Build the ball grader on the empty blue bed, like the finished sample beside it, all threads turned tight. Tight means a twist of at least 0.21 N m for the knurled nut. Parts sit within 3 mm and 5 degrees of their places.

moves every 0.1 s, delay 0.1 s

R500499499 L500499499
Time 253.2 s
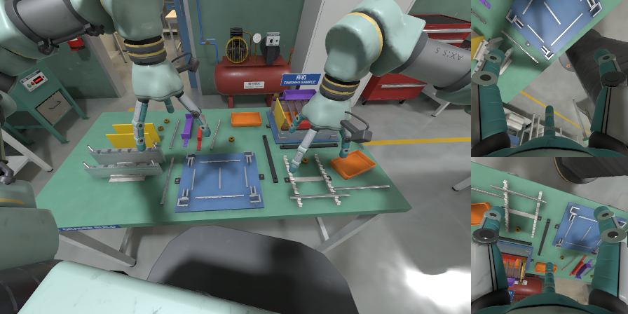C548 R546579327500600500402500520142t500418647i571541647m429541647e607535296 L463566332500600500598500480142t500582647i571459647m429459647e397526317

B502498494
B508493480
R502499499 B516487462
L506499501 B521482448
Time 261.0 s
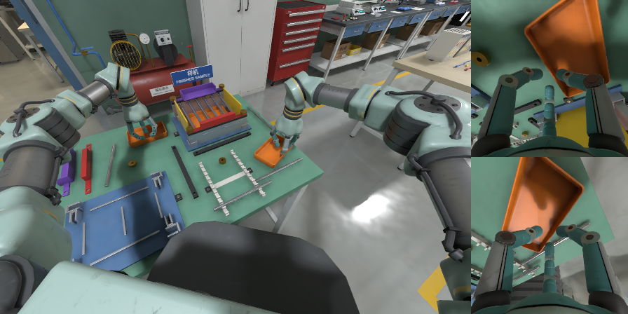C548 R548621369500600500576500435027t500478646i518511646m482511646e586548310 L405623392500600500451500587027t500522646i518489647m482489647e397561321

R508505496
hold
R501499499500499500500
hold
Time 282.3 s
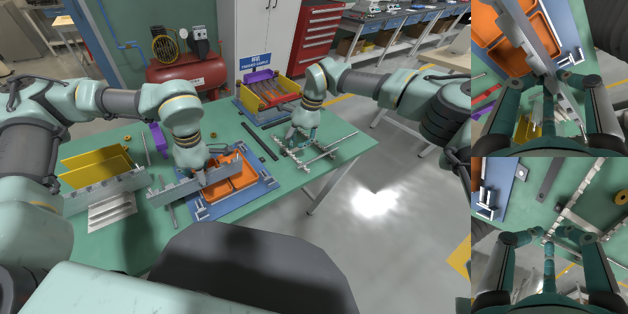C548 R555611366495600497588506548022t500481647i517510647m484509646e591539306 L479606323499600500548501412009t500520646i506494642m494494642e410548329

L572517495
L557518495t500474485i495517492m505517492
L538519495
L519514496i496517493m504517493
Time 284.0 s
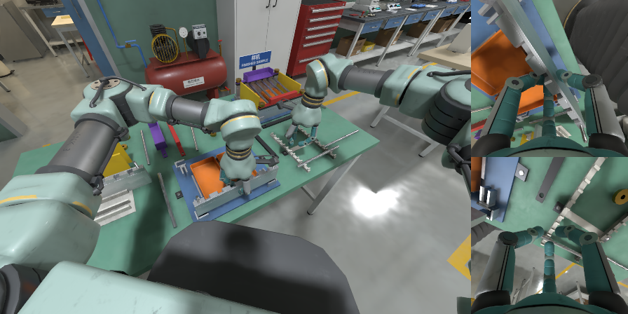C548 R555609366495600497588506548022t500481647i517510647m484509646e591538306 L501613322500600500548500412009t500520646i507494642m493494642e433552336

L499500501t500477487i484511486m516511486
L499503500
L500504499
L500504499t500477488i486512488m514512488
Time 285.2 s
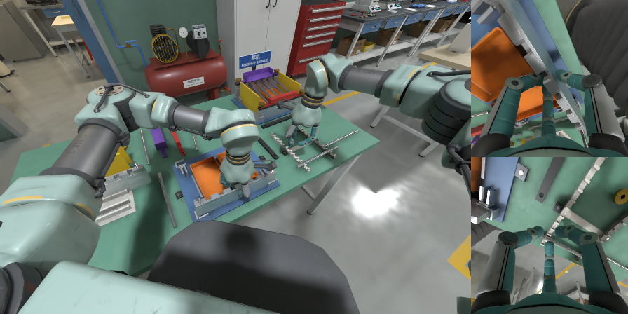C548 R554609366495600497588506548022t500481647i517510647m484509646e590538306 L501619323500600500547500412009t500519646i506493642m495493641e432556336

L498507499
L499497499500500500500
L499493499
hold
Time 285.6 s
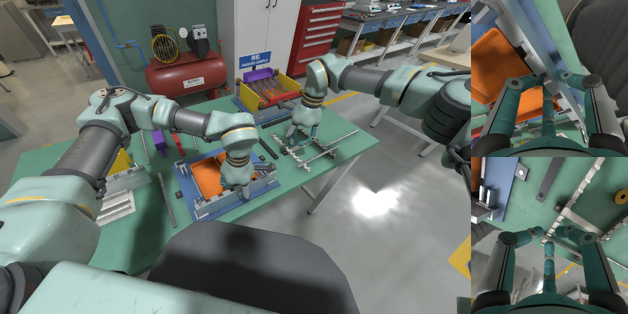C548 R555609366495600497588506548022t500481647i517510647m484509646e590538306 L501621323500600500548500412009t500519646i506493642m494493642e432557336

hold
hold
hold
hold
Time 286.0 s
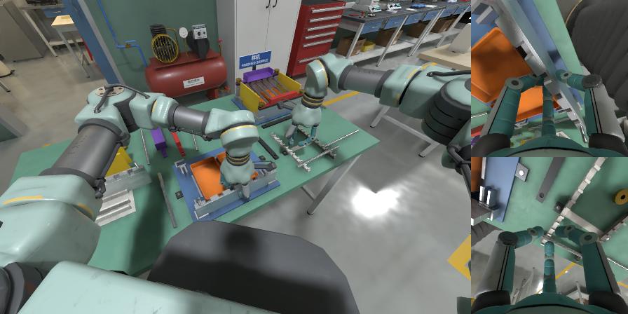C548 R554609366495600497588506548022t500481647i517510647m484509646e591538306 L501619323500600500548500412009t500519646i506493642m494493642e432556336

L499498499
L499501499
L498503499
L499505499
hold
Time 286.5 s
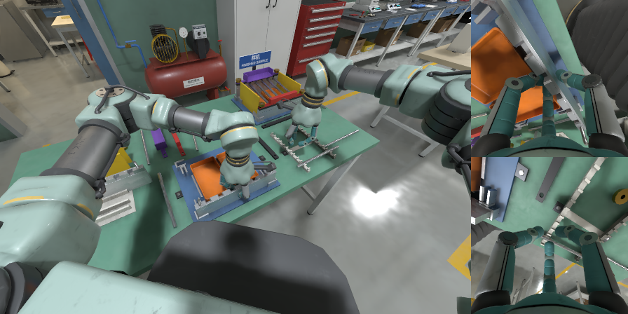C548 R554609366495600497588506548022t500481647i517510647m484509646e590538306 L501621323500600500548500412009t500519646i506493642m495493642e432557336

hold
L499499499
hold
hold
hold
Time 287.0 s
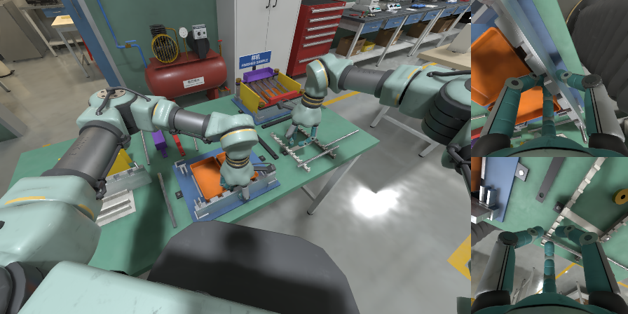C548 R555609366495600497588506548022t500481647i517510647m484509646e591538306 L501622323500600500548500412009t500519646i506493642m494493642e432558336

Rt500499500i501501500m499501501
Rt500488504i511506504m489507504
Rt500469506i529517506m471517506
Rt500448502i544526502m455526502
Rt500453496i543525496m457525496
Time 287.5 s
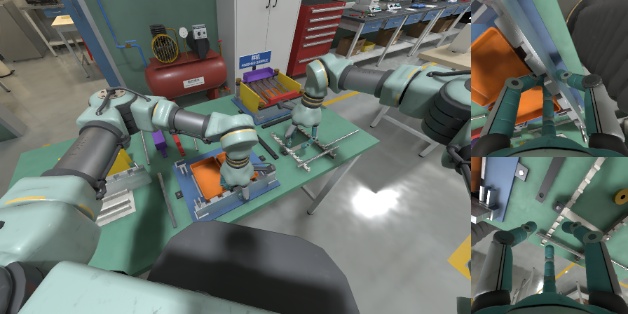C548 R554609366495600497588506548083t500450653i542525653m458525653e590538306 L501622323500600500548500412009t500519646i506493642m494493642e432558336

Ri529516494m471516494
Rt500485495m486508495
Li487512488m513512488
Rt500496499
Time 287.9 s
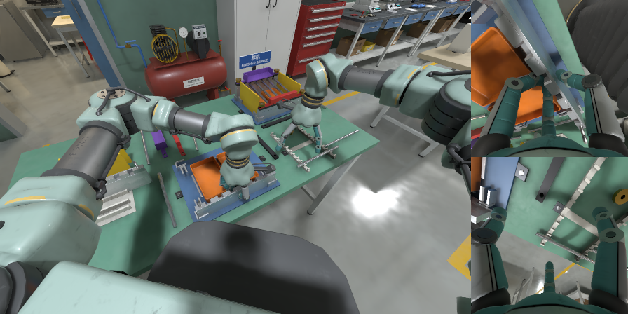C548 R554609366495600497588506548142t500418646i570540647m430541647e590538306 L501622323500600500548500412009t500519646i506493642m494493642e432558336

hold
Rt500510501i495498500m505497500 L499499500t500484493i491508493m509508493
Rt500514500i490494499m511494500 Lt500496499i498502499m502502499
Rt500512500i491495499m510494500 Lt500501500i501500500m499500500
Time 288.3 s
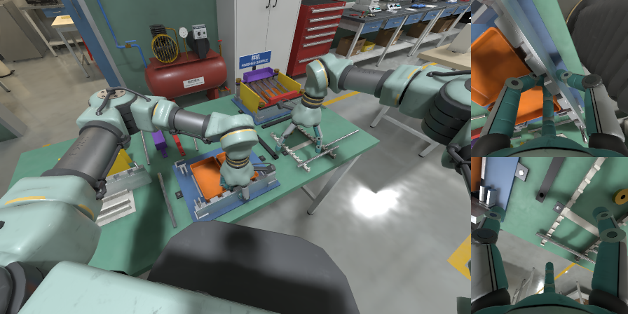C548 R554609366495600497588506548140t500422647i568539648m432539647e590538306 L501622323500600500548500412009t500520646i506493642m494493642e432558336

Rt500508499i492495499m509495499 Lt500502499i502499500m498499500
Rt500506500i490495500m510494500 Lt500503499i503498500m497498500
Rt500505500i490494500m510494500 Lt500504500i507496501m494496501
Rt500505500i490494500m511494500 Lt500505500i510496503m490496503
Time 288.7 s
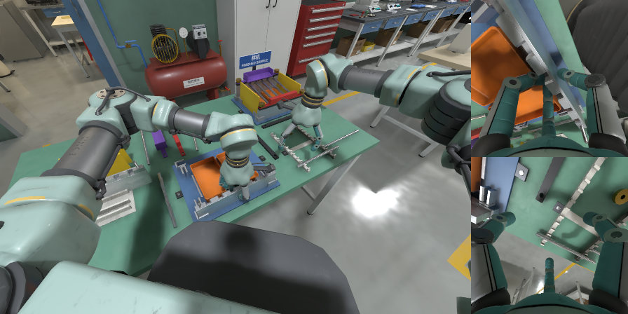C548 R555609366495600497588506548109t500435647i553531647m447531647e591538306 L501622323500600500548500412018t500525646i509491642m490491642e432558336

Rt500506500i490494500m510494500 L500499498t500503500i511496503m489496503
Rt500507500i490494500m510494500 Lt500501500i509498503m491498503
Rt500508500i490494499m510494498 Lt500499500m494498502
Rt500509500i490494495m510494494 Li504499501
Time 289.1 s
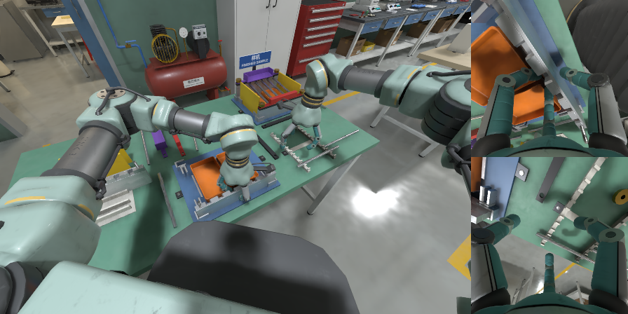C548 R555609366495600497588506548085t500443647i542524646m459523646e591538306 L501622323500600500548500412034t500527646i521488646m479487646e432558336

Rt500509500i490494491m510494490 Li502499501m498499501
Rt500509500i488493487m511494488
Rt500512495i490494491m510494492
Rt500512491i491495495m510495496
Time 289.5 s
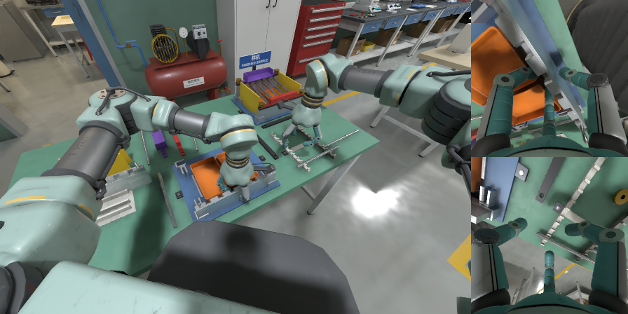C548 R555609366495600497588506548055t500456646i527516634m473516634e591538306 L501622323500600500548500412037t500527646i523487647m478486647e432558336

Rt500512488i493496498m507496498
Rt500512490i495497499m505497499
Rt500509495
Rt500507498
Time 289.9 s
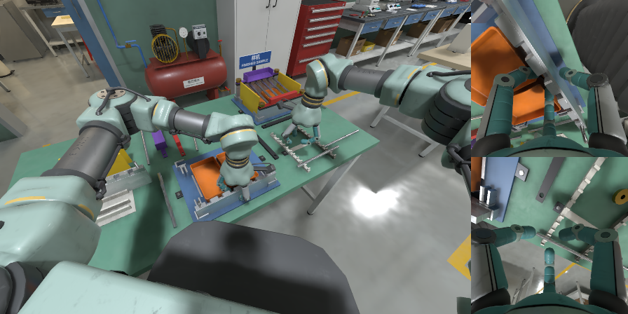C548 R555609366495600497588506548036t500470633i521512633m480512632e591538306 L501622323500600500548500412037t500527646i523487647m478486647e432558336

Rt500505499
Rt500495503i499499500m501499500
Rt500497501i499500500m499500500
Rt500503499m499500500 L500495499
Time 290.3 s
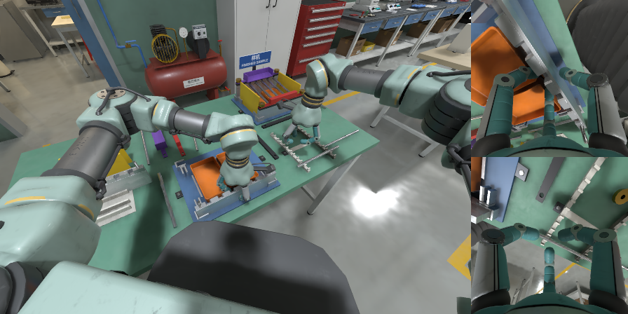C548 R555609366495600497588506548032t500472634i520511632m481511632e591538306 L501622323500600500548500412037t500527646i523487647m478486647e432558336

Rt500506498 L500482499
L496468499t500501500i501500500m498500500
L486455499
L470450499m499500500
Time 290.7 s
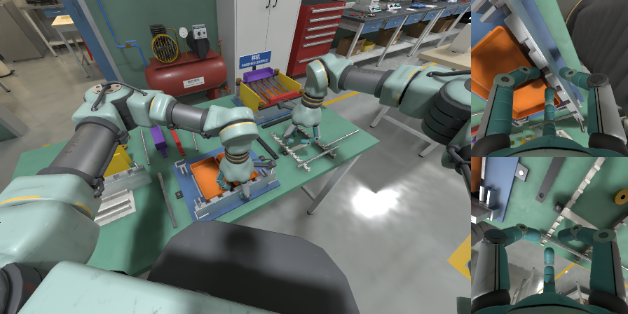C548 R554609366495600497588506548030t500477633i519511632m480511632e590538306 L499614323500600500547500412038t500527646i523487647m476487647e431552335

L449455500
L431464500
L420472500
L416477500499500501500
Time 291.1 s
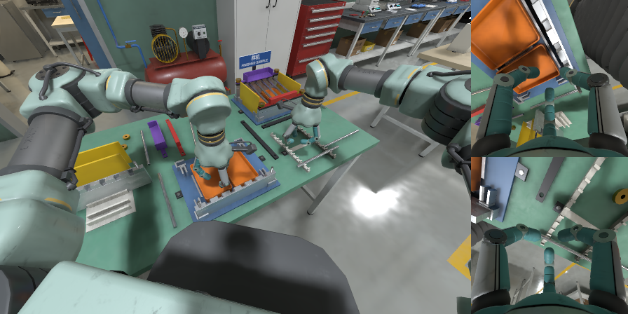C548 R554609366495600497588506548030t500477633i519511632m480511632e590538306 L483602323500600501548500412039t500528646i524487647m476486647e417544332

L415481500
L414486499
L414490499
L414494499
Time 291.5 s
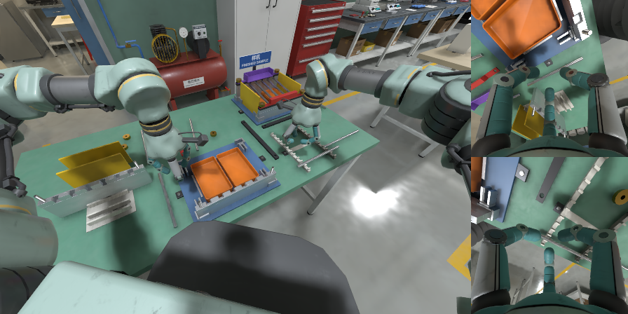C548 R555609366495600497588506548030t500477633i519511632m480511632e591538306 L455596324500600500547500412039t500528646i524487647m476486647e389540315

L414498500
L414502500
L414506500
L415510500
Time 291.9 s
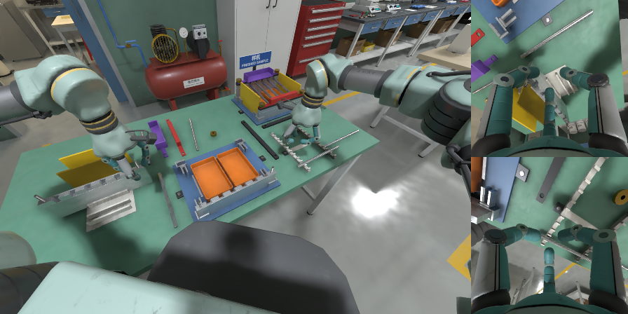C548 R555609367495600497588506548030t500477633i519511632m480511632e591538307 L423596324501600500547499412039t500528646i524487647m476486647e365546285

L417514500
L425517500
L442518500
L461516500
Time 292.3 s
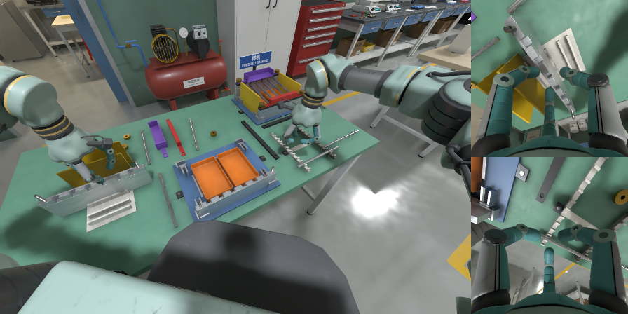C548 R555609367495600497588506548030t500477633i519511632m480511632e591538307 L398602325501600500548499412039t500528646i524487647m476486647e359552267

L480510500
hold
L499501499
hold
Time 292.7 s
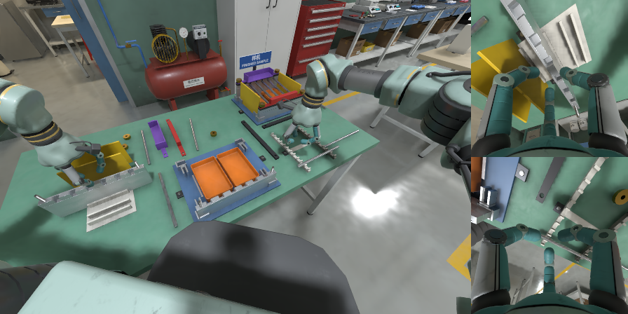C548 R555609367495600497588506548030t500477633i519511632m480511632e591538307 L392605325500600500547500412039t500528646i524487647m476486647e358553264

hold
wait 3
L502497499
hold
hold
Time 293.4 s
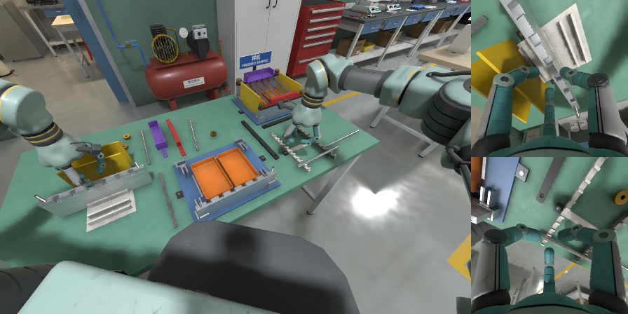C548 R555609367495600497588506548030t500477633i519511632m480511632e591538307 L392605325500600500548500412039t500528646i524487647m476486647e358553264

hold
L501506499
L501514499
L501522498
L501524498
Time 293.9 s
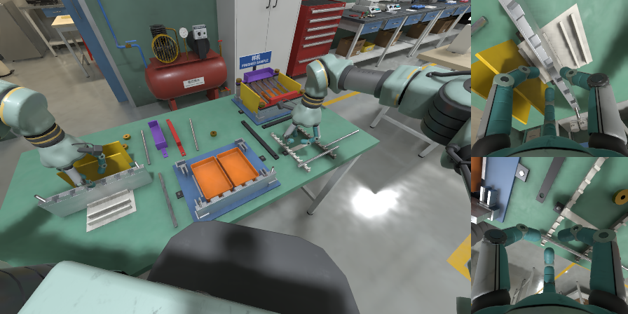C548 R555609367495600497588506548030t500477633i519511632m480511632e591538307 L393608325499600500547500412039t500528646i524487647m476486647e358554264

L501523498501500499500
L501519498
L501512499
L501505499
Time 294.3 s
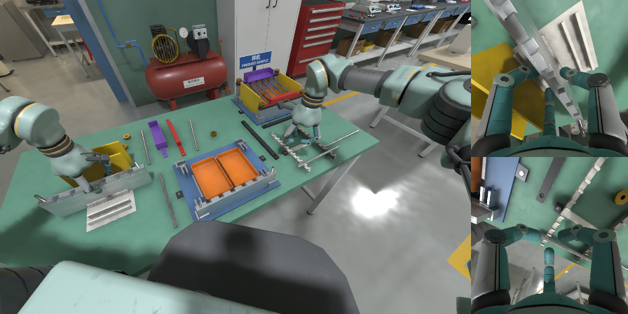C548 R555609367495600497588506548030t500477633i519511632m480511632e591538307 L393616325500600500547500412039t500528646i524487647m476486647e358554263

hold
Lt500496500i496502500m504502500
Lt500488500i489506500m511506500
Lt500488500
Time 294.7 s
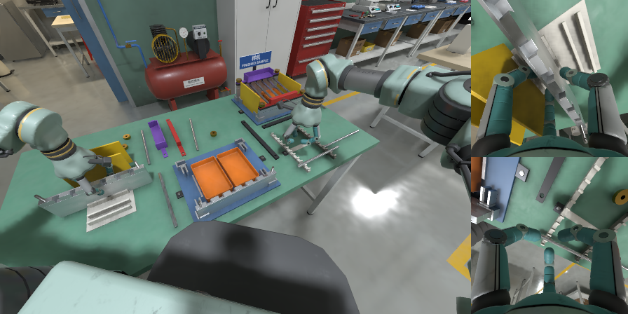C548 R555609367495600497588506548030t500477633i519511632m480511632e591538307 L393617325500600500547500412035t500525647i522488647m478487647e358554263

Lt500498499i496502498m504502498
Lt500493495i490506493m510506493
Lt500483490i482512487m518512487
Lt500478487i478514484m522514484
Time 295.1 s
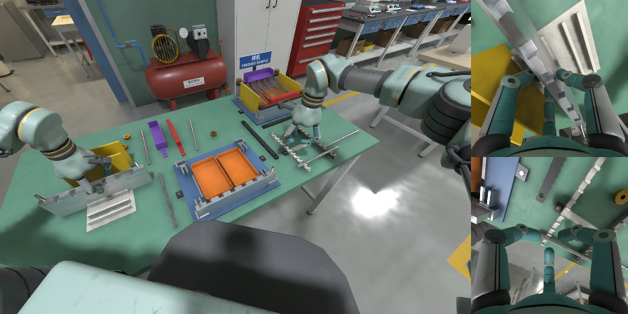C548 R555609367495600497588506548030t500477633i519511632m480511632e591538307 L393617325500600500547500412016t500520646i512492644m488492644e358554263

L501498499t500478488i485513489m515513489
Lt500476487i489514491m511513491
Lm511514491
Li490515491m510515491
Li490516491
hold
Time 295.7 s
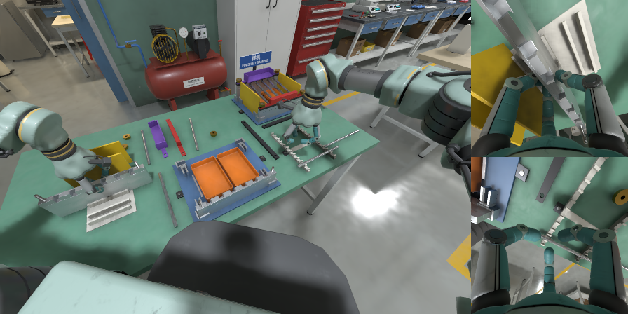C548 R555609367495600497588506548030t500477633i519511632m480511632e591538307 L393617325500600500547500412009t500519645i506493642m494493642e358554263

R505499498500506500500 L501491499t500477487i491516491m509516491
R512500498500518499500 L501478499
R523503497499534498500 L509465504
R534507496499551497500 L523455511i492517491m508516491
R542512495499563497500 L539453519
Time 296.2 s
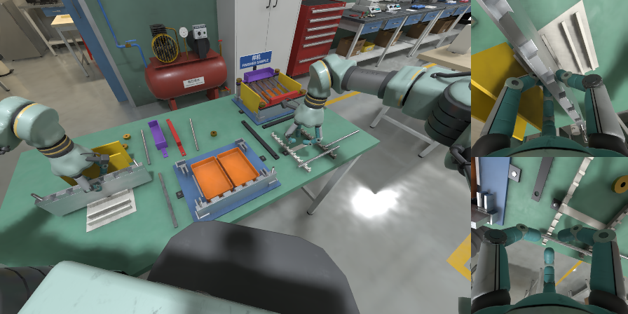C548 R560610366496600497596505526030t500477633i519511632m480511632e595539305 L394611325501600500548500412009t500519646i506493642m493493642e359553265

R546517495500569497500 L552460527
R547522496500571497500 L559468531i494517491m507516491e525478564
R546526495500571497500 L562475533e530478566
R540527496500562498500 L563480534t500475486i495517492m506517492e535479565
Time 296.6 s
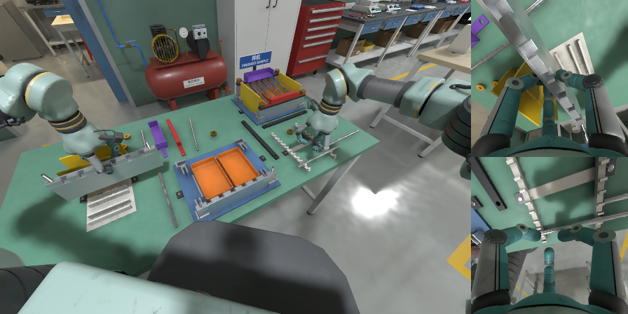C548 R572615365498600499592502460030t500477633i519512632m480511632e601542302 L408600333500600500547500412009t500520646i506494642m493494642e362549279

R530526496501548498500 L564484533500500500500e539482563
R519520496501531499500 L565488533e544484561
R510512497 L565492533t500475485i496518492m505517492e549488559
L565495534e553492556
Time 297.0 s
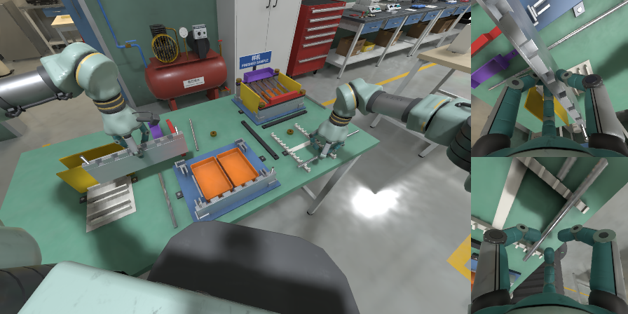C548 R583625364500600500550500413030t500477633i519512632m480511632e606549299 L431596346500600500547500412009t500520646i506494642m493494643e378542304

R501500498 L565499534i497518493m504517493e555496552
L565502534e558498548
R500498498500500500500 L565506533e560502544
L564510532e562505540
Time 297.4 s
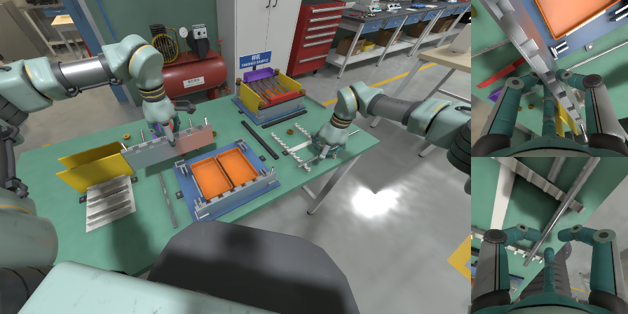C548 R584625364500600500548500412030t500477633i519511632m480511632e606549298 L452597358500600500548500412009t500520646i507495643m493494643e396541320

L562513532e562509535
L553515527t500473484i497517493m503517493e556510528
L538518519e541514519
L521515510e525512511
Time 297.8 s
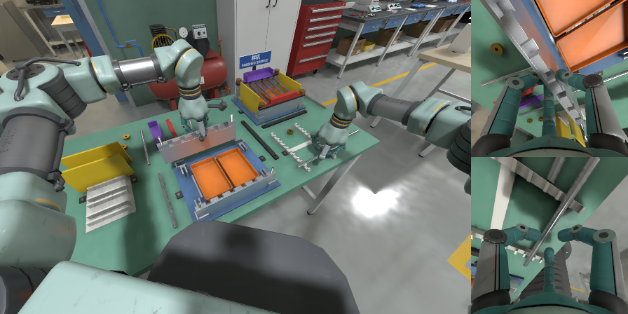C548 R584625364500600500547500412030t500477633i519511632m480511632e606549298 L472603368500600500547500412009t500520646i507495643m493495643e414544330

Le512507505
L502500500
hold
hold
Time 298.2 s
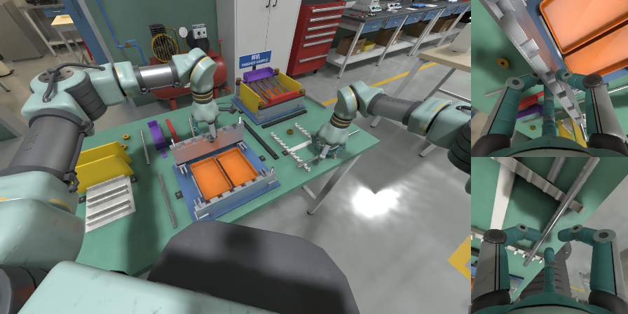C548 R584625364500600500547500412030t500477633i519511632m480511632e606549298 L475607370500600500548500412009t500520646i507495643m493495643e416545331

hold
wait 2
L499496498
hold
hold
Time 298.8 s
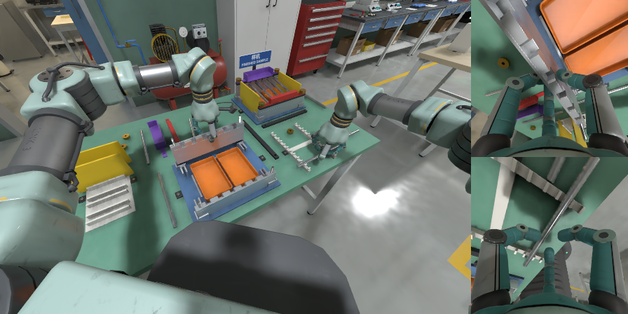C548 R584625364500600500547500412030t500477633i519511632m480511632e606549298 L475607370500600500547500412009t500520646i507495643m493495643e416545331

L499495498
Lt500476488i483511486m517511486
hold
hold
R500499498 L500495498499500500500
